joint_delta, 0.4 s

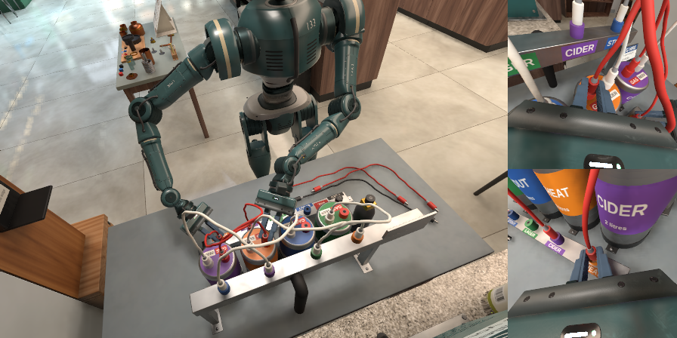R joints 13 69 -49 77 151 -30 -99, 446 -403 65, 59 53 -61, 66 -76 -2, 16. L joints 51 -16 -72 53 3 -33 47, 562 -258 199, 68 -58 -44, -65 -76 0, 16. Torso joints 477. Base. Camera 869 -318 868, -63 11 -76, 30 95 -10

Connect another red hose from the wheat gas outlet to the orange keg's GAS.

R518492475489475503526484 L502493495470519506490484 T497
